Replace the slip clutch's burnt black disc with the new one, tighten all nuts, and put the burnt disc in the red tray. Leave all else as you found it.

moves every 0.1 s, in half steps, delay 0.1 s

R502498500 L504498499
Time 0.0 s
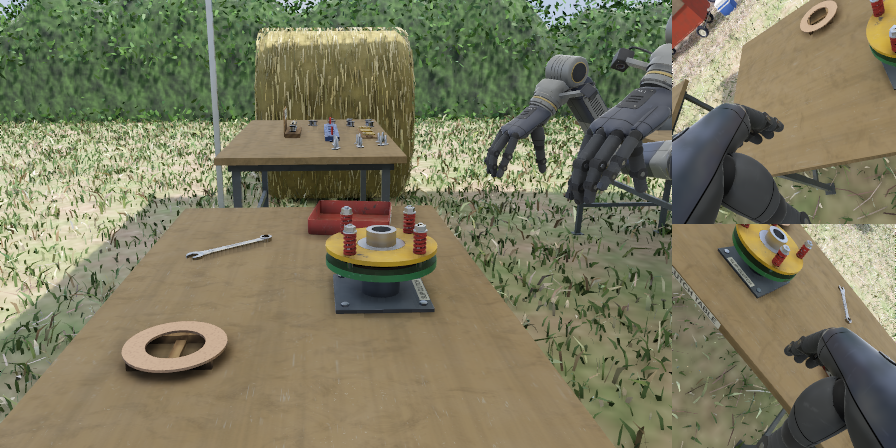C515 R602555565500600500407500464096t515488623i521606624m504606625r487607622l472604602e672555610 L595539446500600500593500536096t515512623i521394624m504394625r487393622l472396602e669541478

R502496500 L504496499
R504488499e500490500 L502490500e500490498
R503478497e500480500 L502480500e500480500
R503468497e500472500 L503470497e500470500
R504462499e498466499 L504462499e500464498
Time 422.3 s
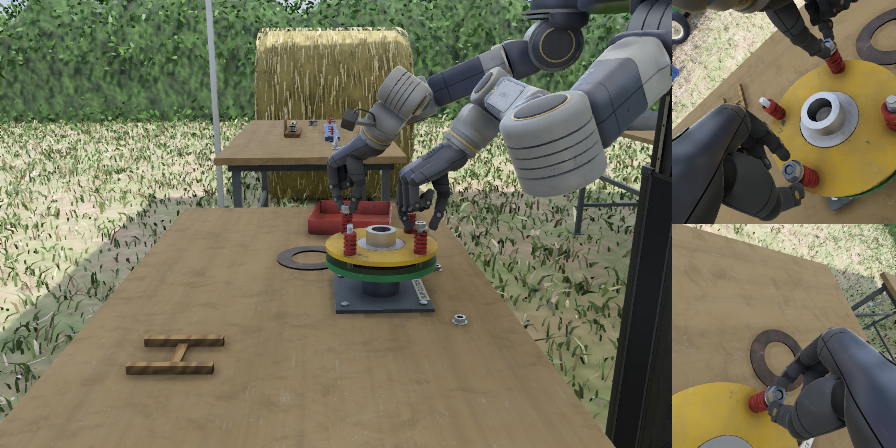C515 R506561515500600500428500570004t514533624i515560626m507545563r490543556l478542551e542519571 L537562485500600500600500498015t515474625i515433626m507456574r490460566l479461559e560517406

Rt504507498i501493498 L502500500500510500500t500494500i501506500
Rt500499500i500501500 L502500500500516500500t500494500i501506500e506484482
R499502494500494500500t500499500i500502500 L502498500500518500500t500494500i501506500
R499502496502482500500t500497500i500502500 L502498500500522500500t500496499i500504499
R501502498502450500500t500496500i499503500 L502500500500554500500t500492497i501509497m500500499r500500499l500500499
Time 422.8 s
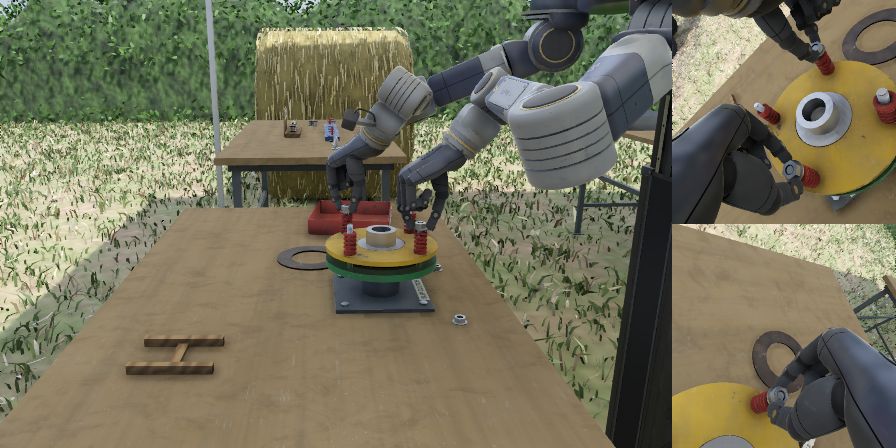C515 R506561514500600500426500567008t513531624i515562626m507545563r490543556l478542551e542519571 L536562485500600500599500486008t516470625i516437626m507456574r490460566l479461559e561515403

R502500501500420500500t501494500i500506500m500499503r500499502l500499502e517482576 L502502501500584500500i501508497m500500497r500500498l500500498e551434430
R505498503500416500500t501496500i500505499r500499504l500499503 L504502501502590500500t499490498i501509498r500500497l501500497
R505498503500422500500i500502499m500499507r501497505l501497504e527484576 L506502501501586498500m500500497l501499498
R502500501500430500500t501500500m499500506r500499506l501499505 L504502499502578500500t500493499r500499498e505402486
R500500502500440500500i500499500m499500503 L502504500502566500500i502510497m500500498
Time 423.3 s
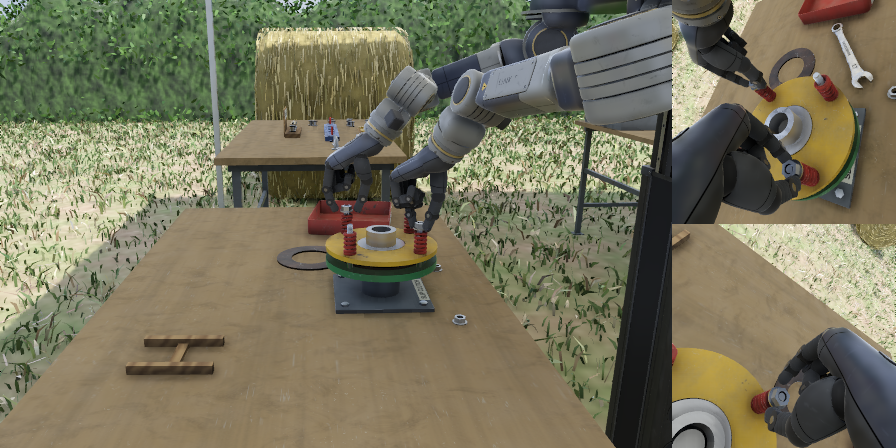C515 R506562514500600501400500504015t514526624i515568625m507544569r490540561l479539555e547515588 L537561485500600499564499423004t515466624i515438626m507456570r490460563l479460556e570497390

R500498502500446500500m500500502r500501503l500500503 L502504500500558500500
R502498500498446499500m500500502r500500502e520482540 L502502500500558500500e487492507
R502498500498442499500l500500502 L503504497500564500500t500492498i501511497l500500499
R502498500500436500500m500500502r500499501e517474535 L504504499500570498500t500491497i501512496m500500499r499499498e488556511
R502500500500432500500m500500502e511462528 L504502499500574498500t500490497i502513496m500500498l500500498
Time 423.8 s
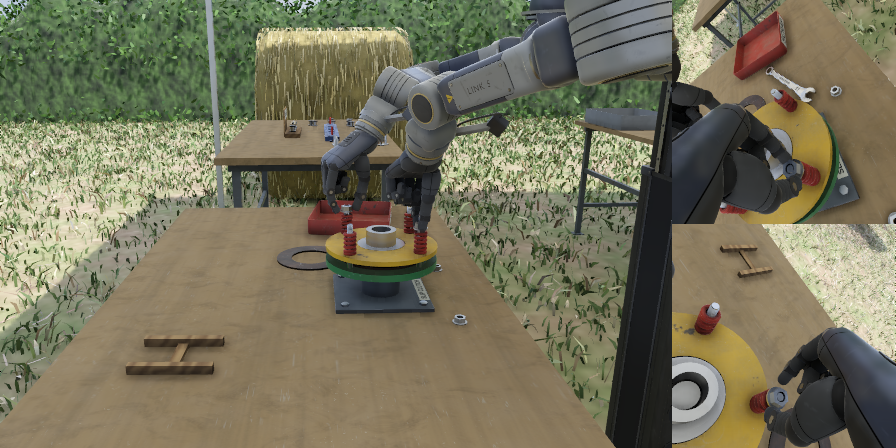C515 R506562514501600500413501451015t515526624i515567625m506544572r490541565l478539559e553510601 L536561485499600500510500401004t516466625i515438626m507456569r490459562l479460556e568488391

R500500502500432500500r500500501 L504502499500576498500t500489497i502515496r500499498
R500498502500430500500m500500501 L504502499500578498500t500488496i502516495m500500498e457530541
R502498500500428500500 L504502499500580500500t500487496i503517494m500500498r500499498l500499499
R501498498498426500500 L503504497500582500500t501486495i503518493m500500498l500499498e448510558
R503498497500424500500 L503504497498582499500t501484495i503519494m500500498r500499498
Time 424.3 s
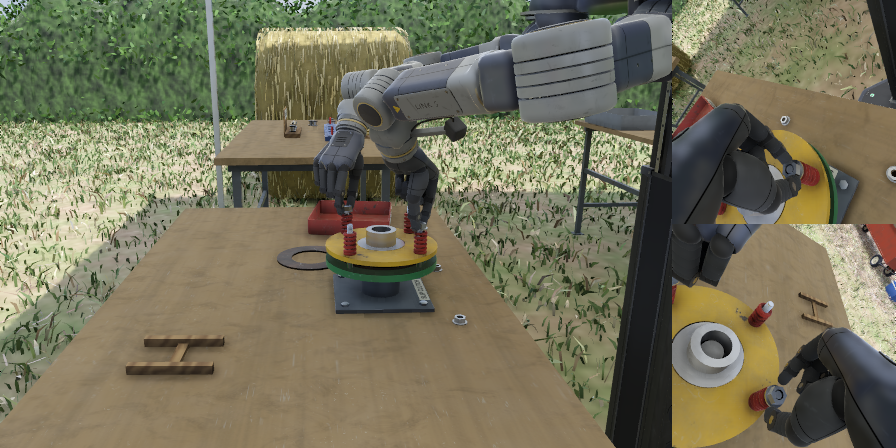C515 R506562514500600501462501407014t515526624i515567625m506544574r490540566l478539560e555505605 L536561486499600501441500419003t515466624i515439626m507456566r490458559l478459553e559499400

R504500499500416500500 L503502497498590499500t502483494i504519493e445498577
R503500497500410500500 L503504495498600500500
R503498497498436500500 L503504495498604500500m500499498r499500498l500499499e452490590
R503498497 L503502495498600500500
L503502495498568500500e478488553
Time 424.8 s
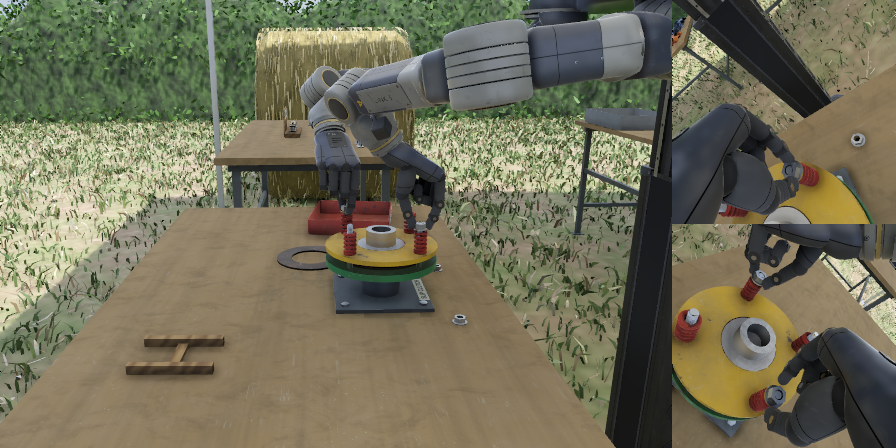C515 R506562514500600499527499404014t515526624i515567625m506544574r490540566l478539560e548509594 L537561486501600501400501497003t512466624i518440626m507455563r490457556l478458551e545497420

L501502496t506483494
L501502494498506500500
L501502494
Lt507482494i500518493
Rt500502500i500499500 L501502496499498502500t506485495i500516494
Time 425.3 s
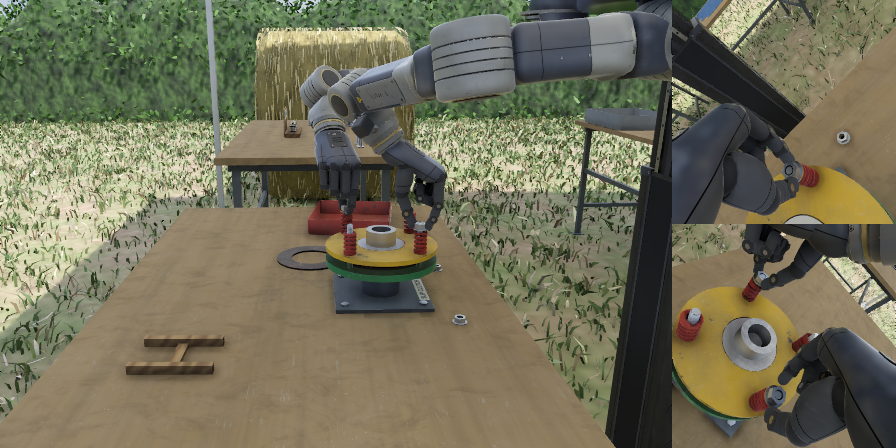C515 R506562514500600499527499404014t515526624i515567625m506544574r490540566l478539560e548510594 L537561486501600501402501518004t513466624i518440626m507455563r489457556l478458551e542496428

R501500498500510500500t500504500i500497500 L501502496t503494498i501507498
R501500498500522500500i500496500 Lt499500500i502500500
R502498500500528500500t500504500 L501502496498494500500t499501500i501498500
R502498500500528500500t500499500i500496500e511494520 L501502496498484500500t500503500i501497500
R502500500500528500500i500496500 L501502498499454502500t500504500i501497500e513510468
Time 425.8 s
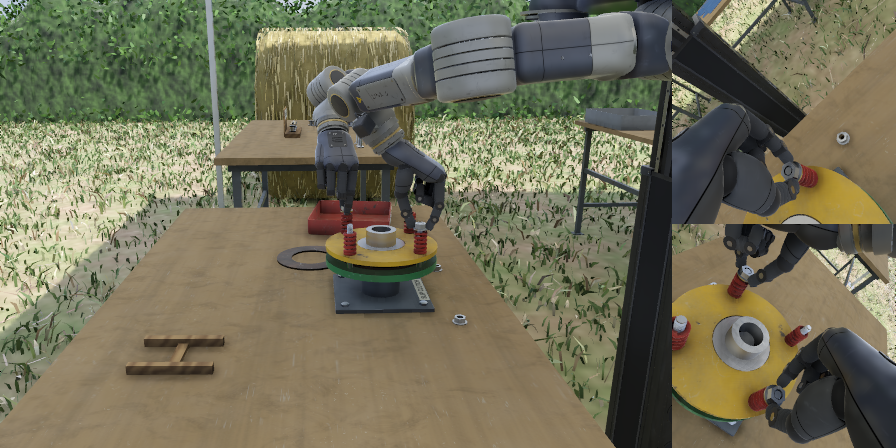C515 R505562514500600499511499401009t514529624i515563625m506544574r490540566l478539560e550510596 L537562485501600500401501515007t512468624i517438626m507455563r489457556l478458551e543496427

R502500500500530500500i500496500 L501502498500418502500t502506500i500495500m500501504r500501504l501502502e528514438
R502500500500526500500t501505499i500497499 L503500497500398500500t502504500i499495500m500502507l500501503e542512418
R502500500502520501500t501508498i501495498m500500497r500500497l501500498 L503498497500394500500i497496499m500502507r501503504l501502505
R502500500502536501500 L502498500500402500500t501500500i498499499m499500506r500501505l500501504e555510421
R502500500500558500500t501507499i501495499m500500497r500500497l501500497 L502498501502412500500i499501500m499500505r500501505e552498434
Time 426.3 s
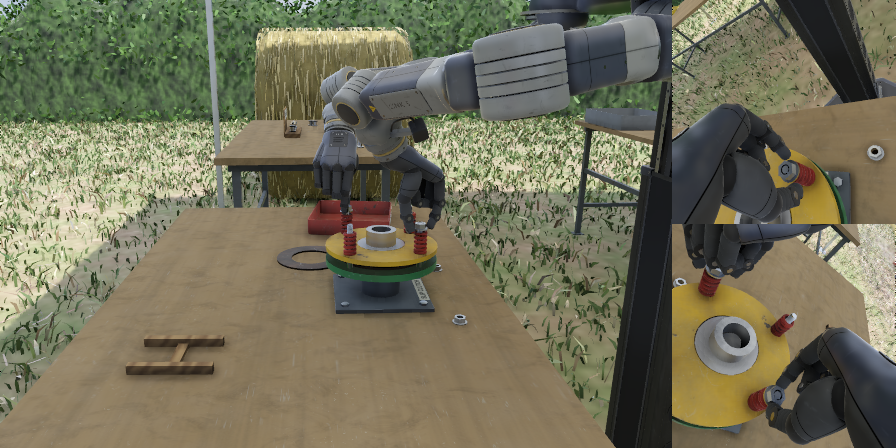C515 R505562514500600500485500401007t515530624i516560625m506544572r490540565l479539559e553508601 L536562485500600499422500437015t514474624i516431625m507457570r490460561l478460555e551499410

R502500501498570500500m500500497r500500497e511480520 L502500501500418500500m500500502r500499503l500500502
R504500501500574500500m500500497r500500497l500500498e507490513 L502500500500422500500m500500502r500500502
R504502499500572500500m500500497r500501498l500500498 L502498500500422502500r500500502l501500502
R503502497500568500500l500501499 L502498500500426502500e537468466
R501500498500562500500t503505499 L502500500502434500500e520446483
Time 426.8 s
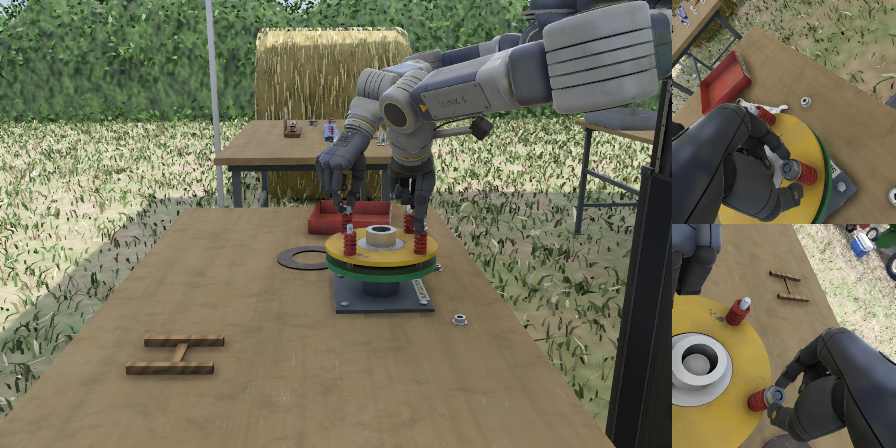C515 R505562514500600500428500431006t513531624i516560625m507544568r490541561l479540555e555504605 L537562485500600499488499401014t514474624i515432626m506457574r490460566l478460559e565496394

R501502498500556500500m500500501 L500500500500440500500l500501501
R501500498500554500500t504507498i500495498 L500500500500442500500e495418514
R501500498500550500500t504506499i500496499 L502498501500446500500e490426519
R503500497500546500500t504507499 L504498501502452500500e498478507
R503500497500542500500t505509498i501495498m500500499 L504498501502454500500e507544488
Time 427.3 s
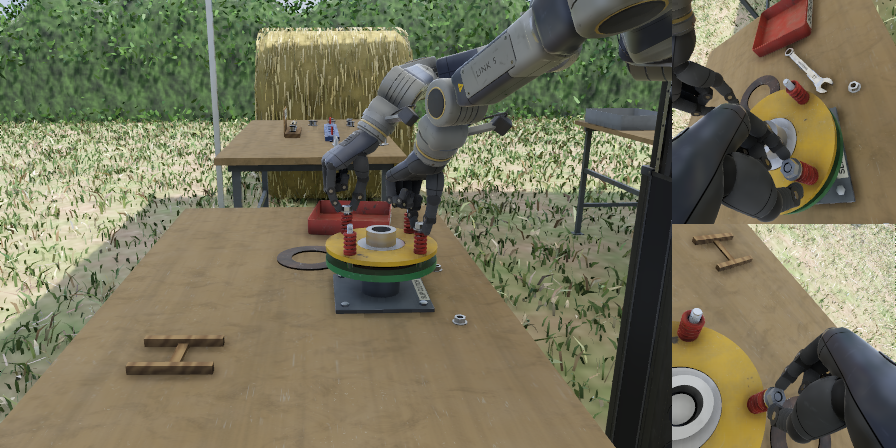C515 R505561514500600500403500475006t513530624i516559625m507544568r490541560l479540555e551508599 L537562485500600499541499409014t514474624i515432626m506457574r490460566l478461560e567477394

R503502495502542500500t505510498i501494498r500501499l500500499 L502500500500454500500e512588481
R501502496502550500500t505510497i501493497m500500498 L500500498500446502500
R501500496500566500500t505512496i501492497r500501498l500500499e472516435 L500500498500428500500e496604507
R501500496500580500500t505514496i501490497m500500498l500500499 L498498500500412500500
R501500496500590498500t506515496i502489497l500501498e474520410 L498498500499402502500e444588567
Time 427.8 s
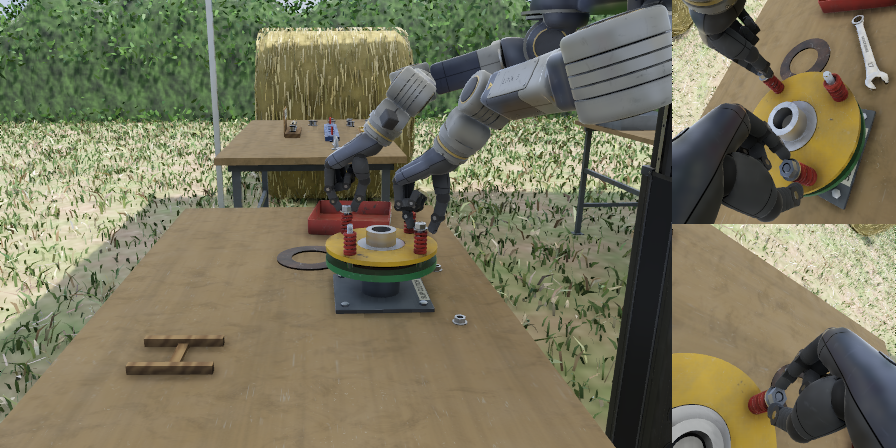C515 R505562514500600500403500526005t513531624i516559624m507544567r490542559l478540554e545511587 L537562485501600500584499445014t514474624i515432626m506457574r490460566l478461560e568497391

R501500496500588498500t507516495i502488496m500500498r499500498 L500498498499402502500
R501502496502556500500t507517495i502487495m500501498 L500500500498438500500
R501500498502520500500r500501498l500500499 L502502500498478500500
hold
L502500500
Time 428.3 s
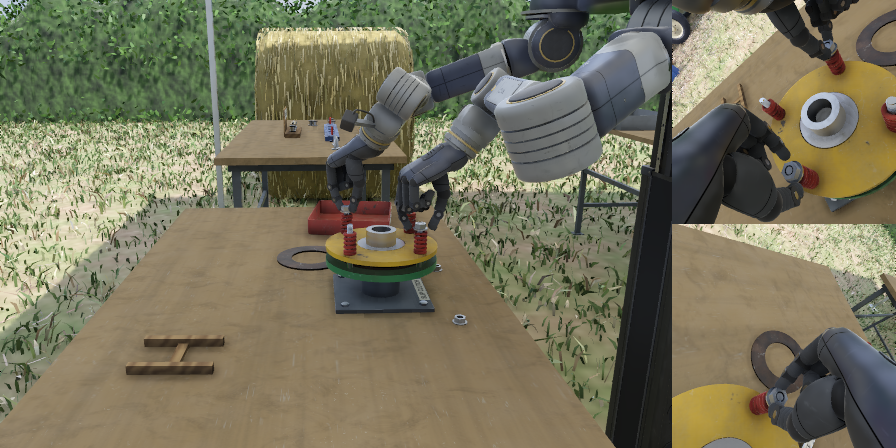C515 R506562514500600500428500569005t513532624i516558625m507545564r490543557l478541552e541516571 L537562485500600501600500499014t514474624i515432626m506457574r490460566l478461560e558514406

Rt506513497i502490497m500500499 L500500500500504500500t501496500i500505500
Rt502504499i501496499 L500500500500516500500t501495500
Rt500499500i500501500m500500501 L502500500498526500500i500506500e510474475
R501502496500494498500t500498500i499502500m500500501 L502500500500532500500t500496500i500506500
R501502498500480498500t501497500i500503500 L502500500500532498500t499500500i500502500
